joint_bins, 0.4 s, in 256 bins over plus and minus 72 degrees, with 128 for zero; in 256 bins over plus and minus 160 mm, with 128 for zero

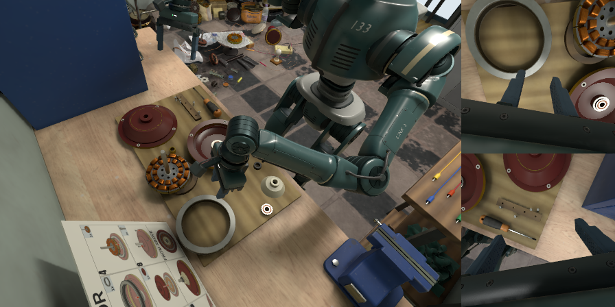R joints 70 76 -57 113 -89 84 1, 447 -332 191, 29 20 -94, 57 -82 0, 110. L joints 64 21 -52 78 -125 100 25, 577 126 103, 17 -8 -98, -30 -95 2, 40. Torso joints 438. Base. Camera 750 355 667, -38 -43 -82, -82 57 8

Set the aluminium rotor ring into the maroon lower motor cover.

128 128 128 128 128 128 128 255 138 127 129 92 128 124 111 93 128 128 128 128
